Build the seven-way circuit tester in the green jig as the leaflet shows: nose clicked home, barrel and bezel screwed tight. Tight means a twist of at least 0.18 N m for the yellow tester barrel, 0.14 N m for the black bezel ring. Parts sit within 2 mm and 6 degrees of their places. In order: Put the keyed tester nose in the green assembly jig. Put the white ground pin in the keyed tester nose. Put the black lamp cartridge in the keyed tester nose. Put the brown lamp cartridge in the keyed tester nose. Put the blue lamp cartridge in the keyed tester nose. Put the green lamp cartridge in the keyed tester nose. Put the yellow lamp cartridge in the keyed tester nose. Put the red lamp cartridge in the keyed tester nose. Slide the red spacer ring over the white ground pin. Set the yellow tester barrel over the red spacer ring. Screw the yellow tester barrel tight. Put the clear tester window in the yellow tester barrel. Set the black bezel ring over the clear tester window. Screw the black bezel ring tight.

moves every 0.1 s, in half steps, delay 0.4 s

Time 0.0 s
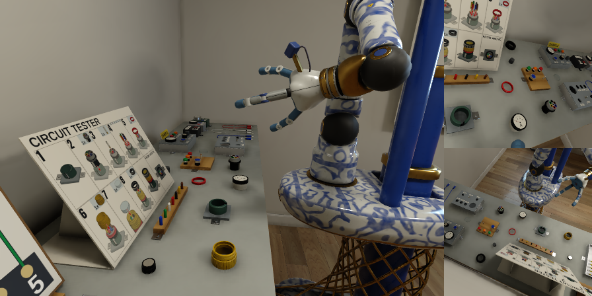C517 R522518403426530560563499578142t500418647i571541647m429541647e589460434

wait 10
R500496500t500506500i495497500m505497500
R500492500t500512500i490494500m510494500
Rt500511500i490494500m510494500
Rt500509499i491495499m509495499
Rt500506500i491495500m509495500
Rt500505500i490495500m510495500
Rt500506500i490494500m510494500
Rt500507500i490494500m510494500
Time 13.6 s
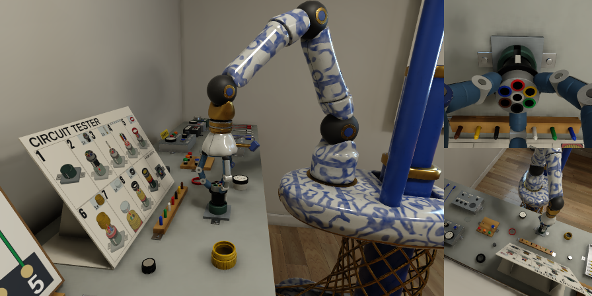C517 R499577411500600500442500418034t500475645i521513646m478512646e557467444

R500510500
R500510500
R500510500
R500510500
R500510500
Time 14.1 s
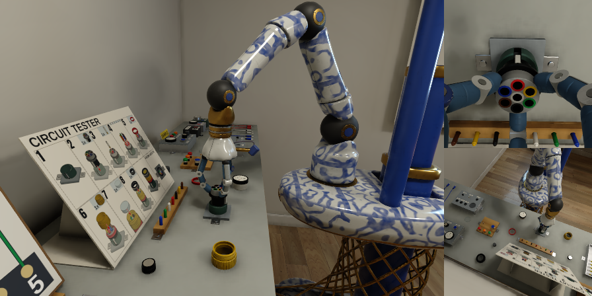C517 R499580411500600500442500418034t500475645i521513646m478512646e556468443

R500510500
R501510502
R500506500
R500498500
hold
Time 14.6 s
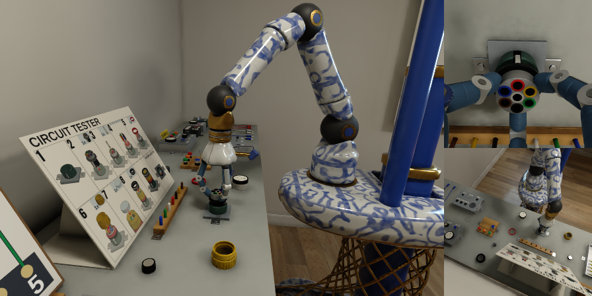C517 R499583411500600500442500418034t500475645i521513646m478512646e554468443

hold
R500500500
hold
hold
R500504500
R500508500
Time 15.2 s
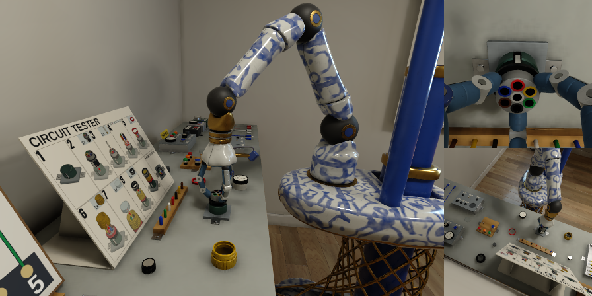C517 R499583411499600500442500418034t500475645i521513646m478512646e554469443

R500512500
R500514500
R500518500i466479475
R500522500i465479474m537479473
R500526500
R501528502
R501522502
R500516500
R500510500
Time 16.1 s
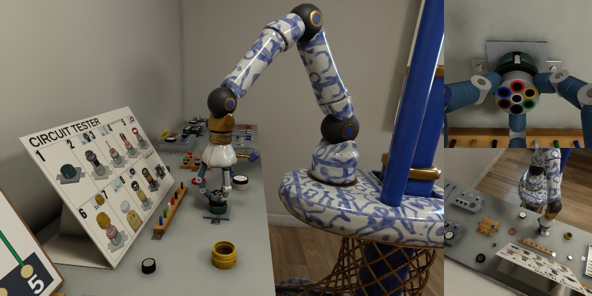C517 R499584411499600500442499418034t500474645i520512645m478512645e553469443

R500504500
R500498500
R501494502
hold
hold
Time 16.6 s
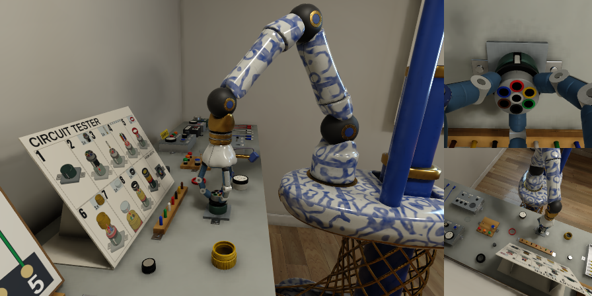C517 R499584411499600500442500418034t500474645i520512645m479512646e554469443

R500498500
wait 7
Rt500528486i466480475m535480475
R500500500t500514495i482489491m519489491
Rt500499500i499500500m501500500
Ri501500500m499501500
Rt500499500i501501500m499501500
Rt500499500i501501500m499501500
Rt500497500i502501500m498501500
Ri502501499m498502499
hold
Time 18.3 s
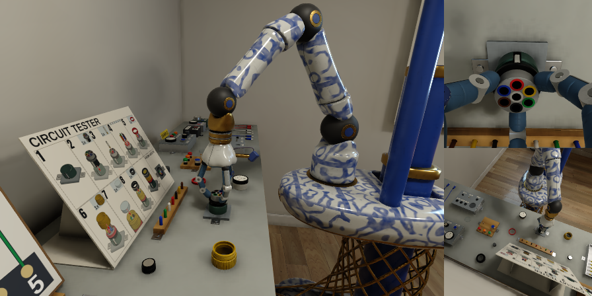C517 R499583411499600500442500418040t500471646i523514646m476514647e554469443

Ri504502500m497502500
hold
R500484500t500499501i503502501
R500462500
R483460499t500499501
R453472495
R424486489499502498500t500506500i495497500m505497500
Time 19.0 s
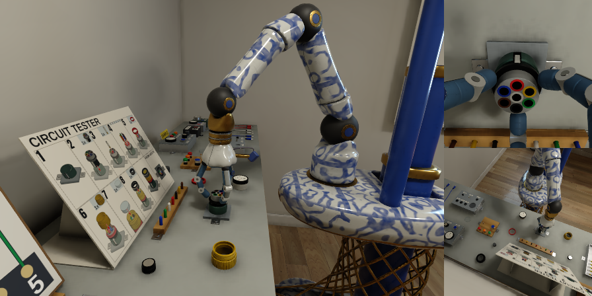C517 R499583411500600500442500418047t500469646i527516646m473516646e554468443

R402494487t500512500i490494500m509494500
R396508487500502500500t500506500i495497500m505497500
R400522486501504502500t500509497i489493496m511493496
R424532489t500503500i498499500m501499500
R454536493t500504499i495497499m504498499
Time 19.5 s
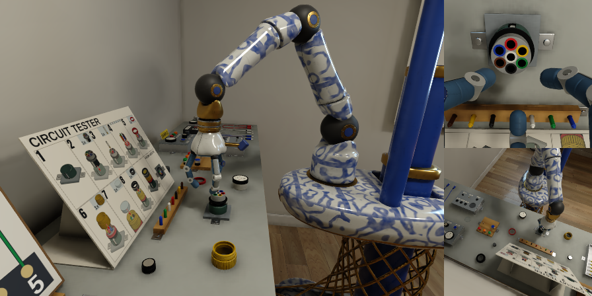C517 R486575409500600500442500419044t500471647i526515646m474515646e546473442

R478526496t500514494i484491492m516491492
R491512498t500500501i500500501m500501501
Rt500505498i494496497m506497497
Rt500492504i509505505m492505505
hold
